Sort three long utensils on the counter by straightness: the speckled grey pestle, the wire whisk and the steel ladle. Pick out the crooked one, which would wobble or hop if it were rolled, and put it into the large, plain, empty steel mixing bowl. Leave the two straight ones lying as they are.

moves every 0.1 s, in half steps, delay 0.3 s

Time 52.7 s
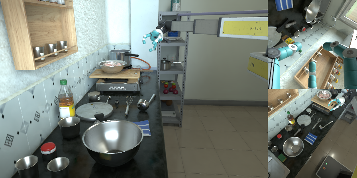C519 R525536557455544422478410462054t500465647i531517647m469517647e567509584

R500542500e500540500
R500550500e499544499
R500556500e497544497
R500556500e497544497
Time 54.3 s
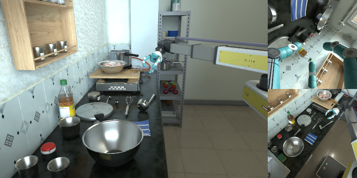C519 R525574557455545423477411461054t500465647i531517647m469517647e567545584

R500550500e500544500
R500550500e500544500
R500552500e500544500
R500552500e500544500
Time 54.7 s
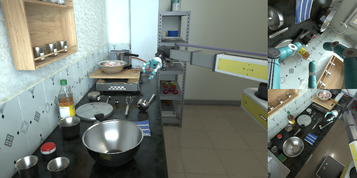C519 R525584557455545423477411461054t500465647i531517647m469517647e567555584

R501550499e500544500
R501550499e500544500
R500550500e500544500
R500550500e499544501
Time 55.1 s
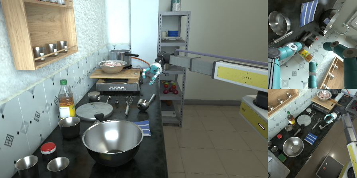C519 R525594557455545423477411461054t500465647i531517647m469517647e567565584

R500544500e500544503
R500536500e501544504
R500528500e500532503
R500516500e499516501
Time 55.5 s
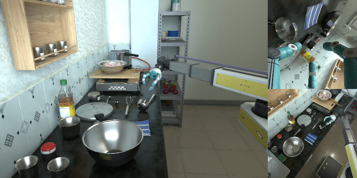C519 R525604557455545423477411461054t500465647i531517647m469517647e567575584

R500506500
hold
hold
R500500500
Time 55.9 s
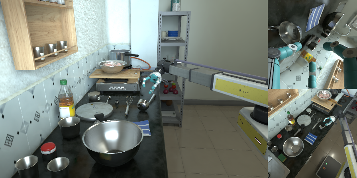C519 R525609557455544422478410462054t500465647i531517647m469517647e567582584

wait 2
R493506499504498499500
R483514497507496496500
R473526493513496493500
R467536488518494490500
R469540481521494490500
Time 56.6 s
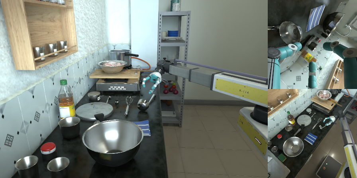C519 R524609557455545423478411461054t500465647i531517647m469517647e567582584

R471542478522494488500
R476540473522494488500
R480536472520492488500
R484528473517494491500
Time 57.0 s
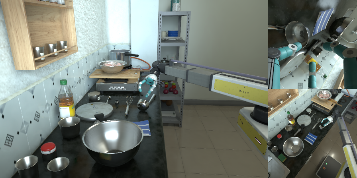C519 R518616554461556427475417450054t500465647i531517647m469517647e558582580

R487522476513496493500t500502500i498499500m502499500
R491516480510498496500t500505500i495498500m505498500
R494510486506498497500t500509500i492496500m508496500
R497506492t500511500i491495500m509495500
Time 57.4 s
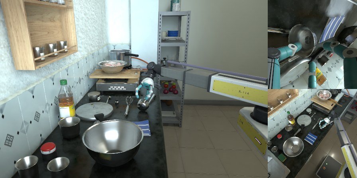C519 R514624549470569434471428437054t500465647i531517647m469517647e550582571

R499502499501500499500t500504499i495497499m505497499
Rt500501500i499499500m501499500
Rt500502500i498499500m502499500
Rt500504500i496498500m504498500
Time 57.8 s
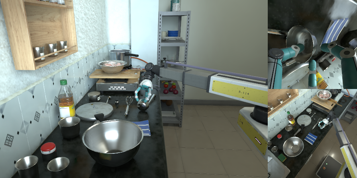C519 R513627546472573437471431433039t500473647i524514647m476514647e547582567

Rt500505500
Rt500505500i495497500m505497500
Rt500505500i496497500m504497500
Rt500505500i496497500m504497500
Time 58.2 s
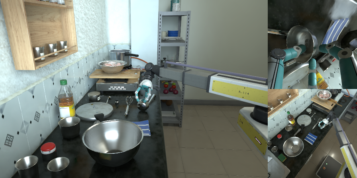C519 R513627546473573438470432433034t500475647i522513647m478513647e547581566

Rt500505500i496497500m504497500
Rt500505500i495498500m504498500
Rt500505500i499500500m505498500
Rt500505500m500500499
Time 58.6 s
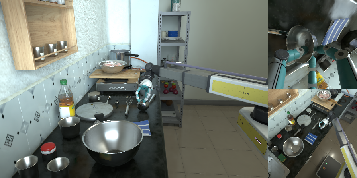C519 R513627546473573438470432433020t500482647i516509647m484509647e547581567

Rt500505500i501500499m499500499
Rt500505500
Rt500505500m499500500
Rt500502500i499499500m500499500
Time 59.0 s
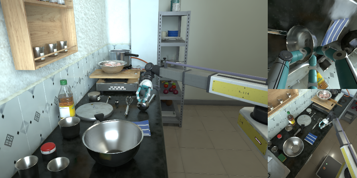C519 R513626546473573438470432433013t500488647i514509647m487508647e547581567

Rt500503497i494496497m506496497
Rt500508494i487492493m513492493
Rt500512492i483490490m517490490
Ri487491492m513491492
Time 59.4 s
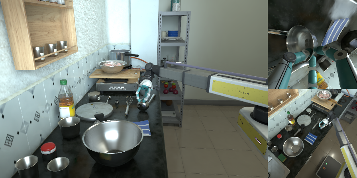C519 R513627546473573438470432433011t500493647i514509646m486508646e547581567

Rt500513493i492491494m509491494
Ri494490495m507491495
Rt500513492m506490495
hold
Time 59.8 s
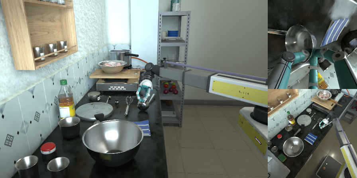C519 R513626546473573438470432433001t500494645i507507643m493507644e547581566

hold
R500496500i495489495m505489495
R500486500e500486500
R500474500e500474500
R500462500i496489495m504489495e500464500
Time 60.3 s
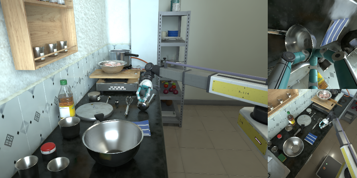C519 R513626546473573437470432433001t500493646i507507644m493507644e547581567

R500452500e501456501
R500442500t500514492i497489496e503454506
R500442500e503456506
R500444500i498489496m503489496e503456503
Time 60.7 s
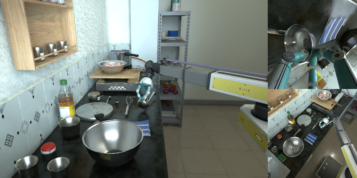C519 R513621546473573437470432433001t500492646i507506643m493506644e547576567

R501448499e501456501
R500450500e501456499
R500448500e500456500
R500448500t500515491i499490497m502489496e501456501
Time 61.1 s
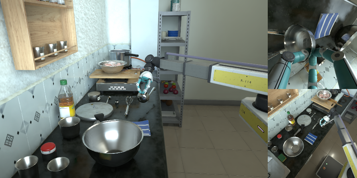C519 R513610546472571436471430435001t500492646i507505644m493505644e547566567

R500450500e500456500
R500448500e500456500
R500448500e501456501
R500448500e501456501
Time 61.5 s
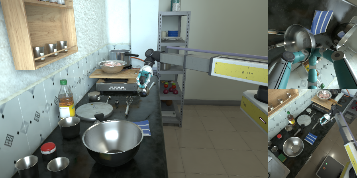C519 R513600546472572436471430435001t500492646i507505644m493505644e548556567

R500448500e500456500
R500448500e500456500
R500450500e500456500
R500456500e499456496
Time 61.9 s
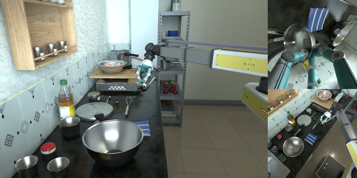C519 R513590546472572436471430435001t500492646i508504644m493504644e548546567

R500468500e500462494
R501482499t500516490m501490496e499478496
hold
R500500500
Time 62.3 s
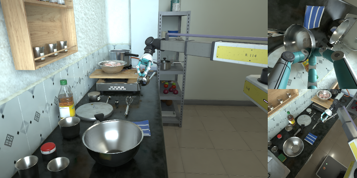C519 R513582546472572436471431434001t500492646i508504644m493504644e547536567

hold
hold
R497502492
R493502479503500500500
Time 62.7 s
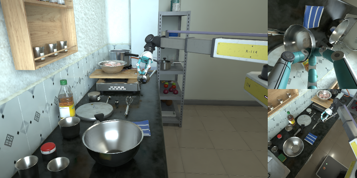C519 R513578546473573437470432433001t500492646i508504644m492504644e547534566

R488504461504500499500
R482506447506500497500
R476508430506500497500
R472508417508500497500t500517490i499490497
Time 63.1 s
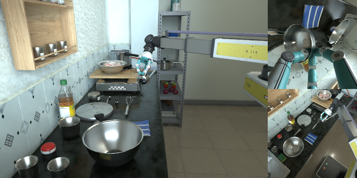C519 R512579543473573438470432433001t500492646i508504644m492504644e547534565

R469510406508500497500
R468510401508500497500
R468512401507500496500
R468510401507500496500
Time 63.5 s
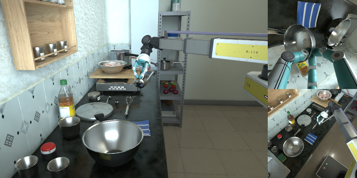C519 R507580529474576441469435430001t500492646i508504644m492504644e543533550

R466510400508500497500
R466510400508500497500
R468510401508500497500
R468508401508500497500
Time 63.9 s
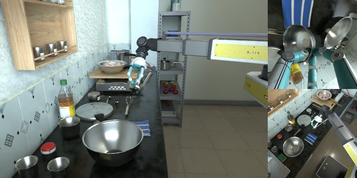C519 R501583508476580445467440427001t500492646i508504644m492504644e536533529

R466508400507500498500
R466508400506500497500
R468510401507500496500
R468508401508500497500
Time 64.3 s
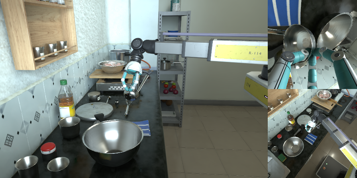C519 R493585484478584451466446423001t500492646i508504644m492504644e530533507

R466508400508500497500
R466508400508500497500
R466508400507500496500
R468506401507500496500
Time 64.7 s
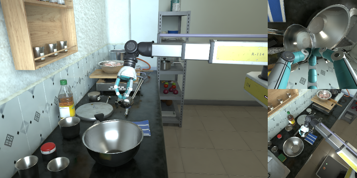C519 R486587462480587456465451420001t500492646i508504644m492504644e523533487

R466506403508500497500
R468506401508500497500
R468506404506500497500
R469506411506500497500
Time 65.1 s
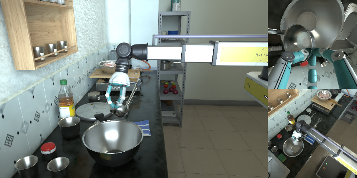C519 R479589441483590461464457417001t500492646i508504644m492504644e515533466

R473506424506500497500
R481504439506500497500
R487502456
R493500473503500500500
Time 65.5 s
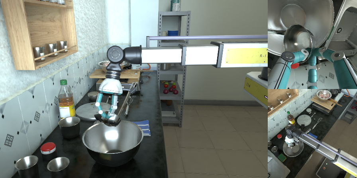C519 R473591421485593465463462415001t500492646i508504644m492504644e508534446

R497500486
hold
hold
hold
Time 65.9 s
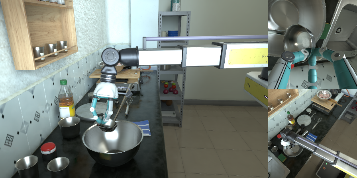C519 R470591413486594468462465414001t500492646i508504644m492504644e504533436

hold
hold
hold
hold
R499504501
